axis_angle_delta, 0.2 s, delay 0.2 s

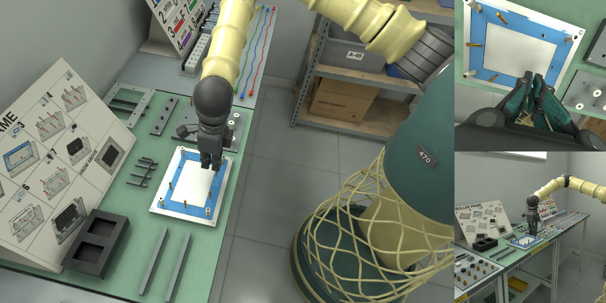R 681 -214 930, 0 0 -100, -54 -84 0, 5. Base. Camera 843 234 1568, -26 -57 -77, -94 34 6

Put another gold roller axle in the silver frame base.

position: 0.0 -0.1 -0.8; rotation: -0.53 0.59 0.61 0.1; gripper: 0.0
base: 0.0 0.0 0.0
